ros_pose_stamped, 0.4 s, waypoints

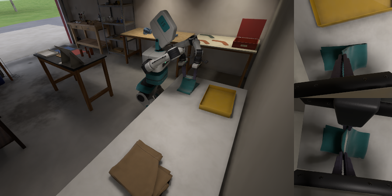R 342 27 131, 21 1 -98, -13 -99 -4, 6. L 447 13 131, 0 0 -100, -14 -99 0, 6. Base. Camera 644 -1311 872, -40 69 -61, 88 46 -5
right_pose: {position: {x: 0.3417, y: 0.0274, z: 0.1310}, orientation: {x: -0.992, y: 0.069, z: -0.107, w: 0.011}}
right_gripper: {position: 0.0061}
left_pose: {position: {x: 0.4474, y: 0.0128, z: 0.1306}, orientation: {x: -0.998, y: 0.070, z: 0.000, w: 0.001}}
left_gripper: {position: 0.0056}
base: {forward: 0.0000, left: 0.0000, turn_left: 0.000}

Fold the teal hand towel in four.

right_pose: {position: {x: 0.3488, y: 0.0752, z: 0.1012}, orientation: {x: -0.992, y: 0.068, z: -0.107, w: 0.000}}
right_gripper: {position: 0.0063}
left_pose: {position: {x: 0.4555, y: 0.0593, z: 0.1015}, orientation: {x: -0.998, y: 0.069, z: -0.001, w: 0.002}}
left_gripper: {position: 0.0046}
